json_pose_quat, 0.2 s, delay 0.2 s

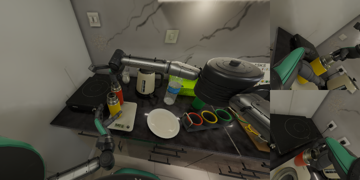R 512 211 206, 0 0 -100, 85 53 0, 38, tips 15 21 124, 24 74 125, 6 75 125, -10 40 63, -21 39 57. L 363 197 150, 98 -18 0, -18 -98 0, 96, tips 15 12 123, 22 -105 124, 4 -106 125, -13 -107 121, -28 -105 102. Base. Head 10 40. Camera 99 14 552, 73 13 -67, 17 -99 -1
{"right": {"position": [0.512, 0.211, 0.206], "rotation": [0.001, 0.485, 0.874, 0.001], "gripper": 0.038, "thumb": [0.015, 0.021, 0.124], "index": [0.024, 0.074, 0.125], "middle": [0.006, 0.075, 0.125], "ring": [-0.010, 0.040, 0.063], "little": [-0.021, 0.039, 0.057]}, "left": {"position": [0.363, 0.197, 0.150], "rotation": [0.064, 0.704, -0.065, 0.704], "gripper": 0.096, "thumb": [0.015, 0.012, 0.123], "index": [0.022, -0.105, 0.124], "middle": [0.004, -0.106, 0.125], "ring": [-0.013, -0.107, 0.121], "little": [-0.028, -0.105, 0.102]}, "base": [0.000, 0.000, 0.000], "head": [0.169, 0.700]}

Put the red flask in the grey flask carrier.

{"right": {"position": [0.511, 0.202, 0.214], "rotation": [0.001, 0.483, 0.875, 0.000], "gripper": 0.023, "thumb": [0.019, 0.056, 0.112], "index": [0.022, 0.056, 0.120], "middle": [0.005, 0.057, 0.119], "ring": [-0.010, 0.040, 0.060], "little": [-0.021, 0.040, 0.053]}, "left": {"thumb": [0.015, 0.013, 0.123], "index": [0.021, -0.106, 0.124], "little": [-0.029, -0.105, 0.102]}}
